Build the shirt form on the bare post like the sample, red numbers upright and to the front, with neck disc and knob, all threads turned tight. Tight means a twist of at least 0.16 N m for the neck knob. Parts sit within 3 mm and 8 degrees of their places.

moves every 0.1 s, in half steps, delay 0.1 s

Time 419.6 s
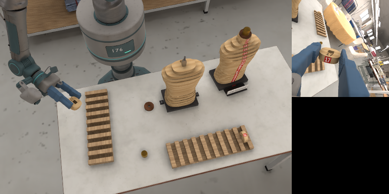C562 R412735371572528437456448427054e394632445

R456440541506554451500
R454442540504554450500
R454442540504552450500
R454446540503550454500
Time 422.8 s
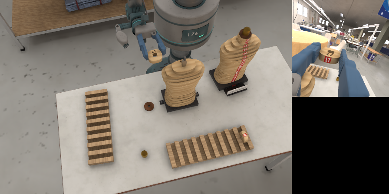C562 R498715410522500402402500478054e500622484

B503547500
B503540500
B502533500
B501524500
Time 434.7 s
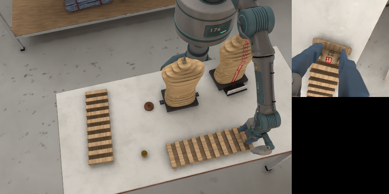C562 R606811353500600500522500402050e592689430

R496408505501502496500
R486392514502506488500
R472388523504510480500
R454388536503516469500
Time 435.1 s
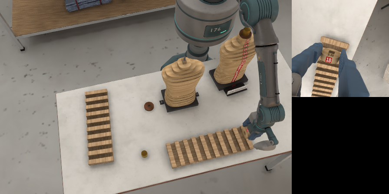C562 R604793355505600500519499402050e587670433

R441390546503522460500
R430392552500528457500
R425392555498530456500
R424394556493532457500
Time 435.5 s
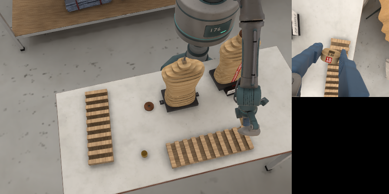C562 R591771364531595496502495400050e570646443

R424396556491534458500
R421400559489536461500
R418402561487536461500
R416404562485538462500
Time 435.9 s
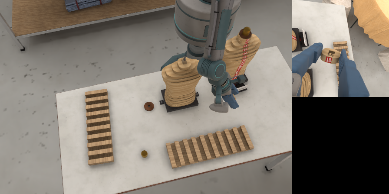C562 R575750376554582478475491404050e554629459

R415406564482538463500
R414412567478540462500
R411416568474542462500
R406422571470546461500
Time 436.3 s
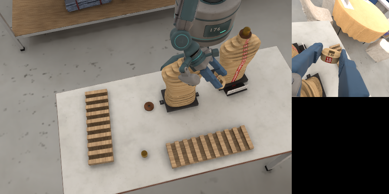C562 R557732389563560451446488417050e543618477

R405428573466548461500
R404442574464550460500
R407456573461552461500
R416480568463554464500
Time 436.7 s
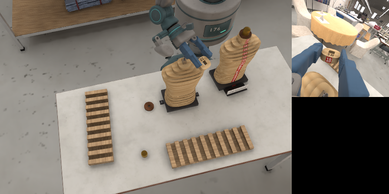C562 R537718404552529419418490444050e532616488

R425498561467552470500
R448512546476540478500
R469516531484526485500
R488510515492514493500
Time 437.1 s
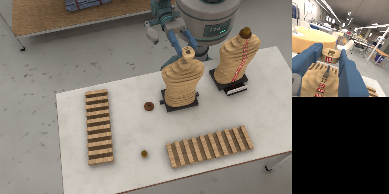C562 R523718416526503403403498474050e519624487

hold
hold
hold
R501498503
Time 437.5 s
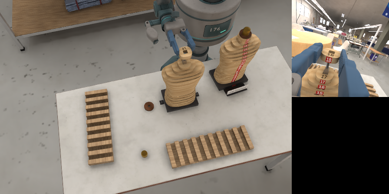C562 R523719416522500402402500478050e518626487

R502498501
R504498501
hold
hold
hold
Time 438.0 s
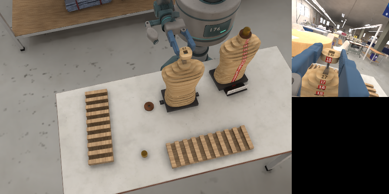C562 R523720416522500402402500478050e518626486

R501500503
R503502503500498500500
R503506503500494500500
R503510503500494500500
R503518503498496499500
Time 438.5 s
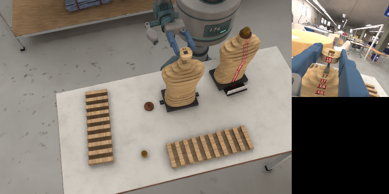C562 R523721416525500403403500475050e516627486

R503522503498498499500
R503524503500498500500
R501526503
R500528504
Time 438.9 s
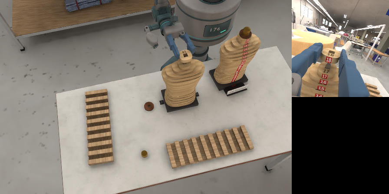C562 R523727416526500404404500474050e512633483

R500526504
R501524503
R501522503
R504518501
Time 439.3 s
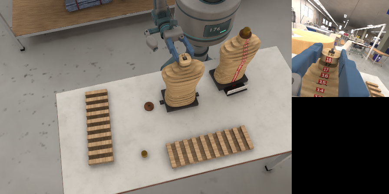C562 R523732417526500404404500474050e508638480

R504510501
hold
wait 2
R504498501500500500518
hold
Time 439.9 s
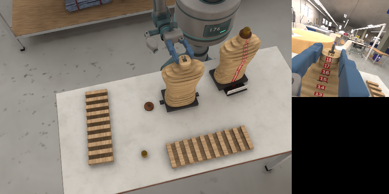C562 R523734417526500403403500474050e507640480

hold
hold
hold
R503496503
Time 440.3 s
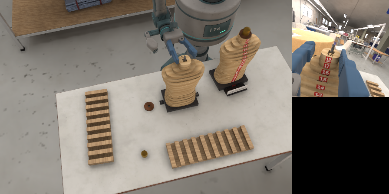C562 R523734416526500403403500474068e507640479

hold
R501496503
hold
R499498502
R499498502
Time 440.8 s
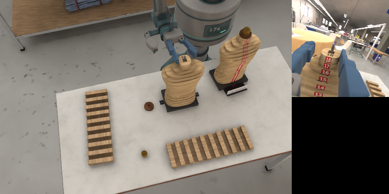C562 R523734416526500403403500474068e507640480

hold
R497496507
R495494517
R491492535
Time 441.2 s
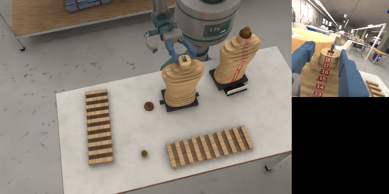C562 R522734418526500403403500474068e506640481

R489488551
R487488555
R491490544
R496494526
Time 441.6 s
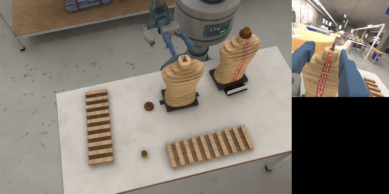C562 R519732427526500403403500474068e502638489

hold
hold
hold
B500497500
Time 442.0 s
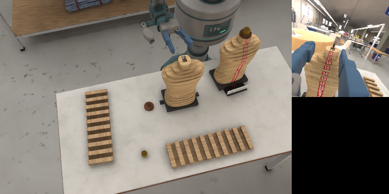C562 R519732428526500403403500474068e502638491

B499487500
B498472500
B496457500
B496446500
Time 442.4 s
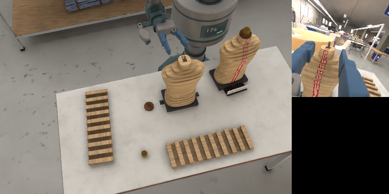C562 R510732426526500403403500474068e492638488

B495440500
B495438500
B495440500
B496446500
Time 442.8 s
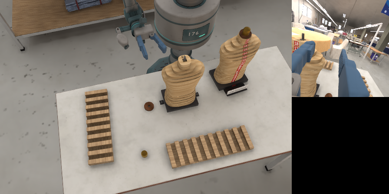C562 R484732421526500403403500474068e467638483

B497456500
B498470499
B499485499
hold
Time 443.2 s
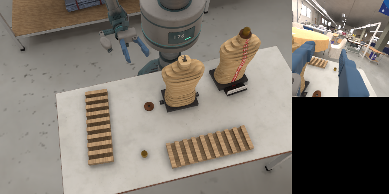C562 R471732418526500403403500474068e454638480

hold
hold
hold
hold
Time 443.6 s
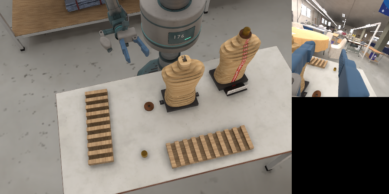C562 R472732418526500403403500474068e454638480

hold
hold
R505502504495494507500
R511508504489486513500
R517518505478474524500
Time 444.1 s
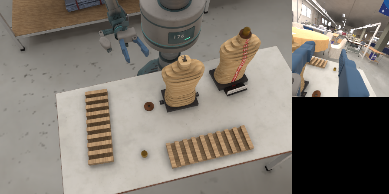C562 R472733418529499404404496471068e453640480

R525526508470464533500
R528532511464458542500
R530534512463456546500
R528534511460456547500
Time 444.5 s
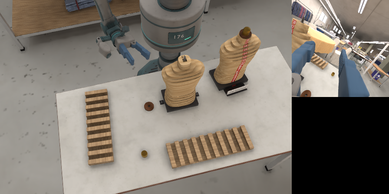C562 R477739420554490416419466452068e446652475

R525534512460456547500
R523536513459456544500
R521538512459456544500
R519542512459456544500
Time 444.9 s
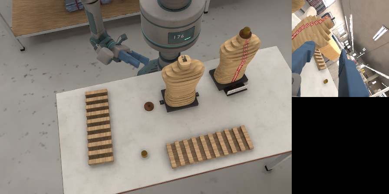C562 R482747422580491441453429447068e446660469

R516542513461454545500
R516544513461454545500
R515544512460454542500
R513546511461452540500
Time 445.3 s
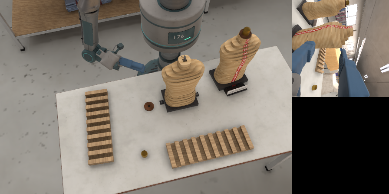C562 R485756424595507470496407463068e450663461

R509548510461450540500
R507550509461450540500
R506550511461448539500
R505552510462446537500
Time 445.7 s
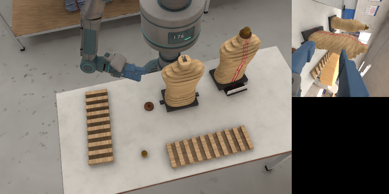C562 R486767425595531499531405495068e457662453

R504552506462446537500
R502554505465444536500
R500554504467444536500
R499554502467442534500
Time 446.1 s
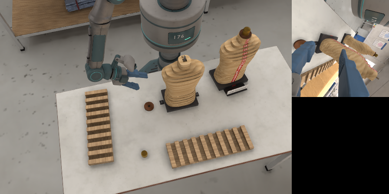C562 R487779426579556523547419535068e467659446

R498552499467440534500
R499552497468440533500
R500550494468440533500
R499550491469438531500
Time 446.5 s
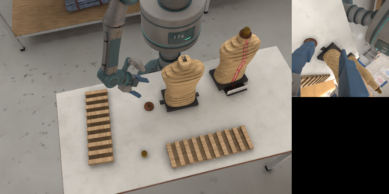C562 R486790425551579535541442571068e479655440

R502550488469436531500
R504550484469436529500
R507546481468438526500
R511544478468440522500
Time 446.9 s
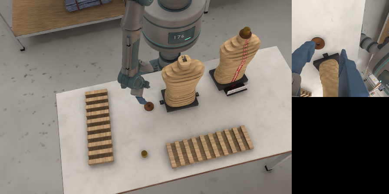C562 R487801422517593532512466593068e492653435

R513540477467444517500
R514530480474458511500
R512518485481474505500
R507508494490488503500
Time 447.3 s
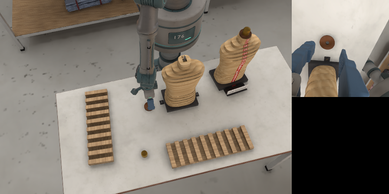C562 R489809417498599515480485597068e499654432

hold
hold
R501496503
hold
hold
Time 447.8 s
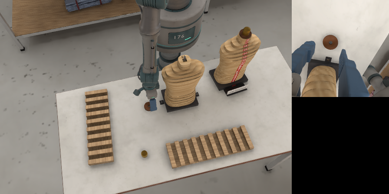C562 R490810416497599512477488597068e499654432

hold
R499498502
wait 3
R499500502
R497506501
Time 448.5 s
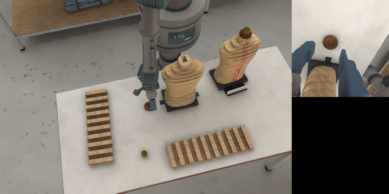C562 R489810416497599512477488597068e499654432

R494514500
R491520496
R491524495
R493524495
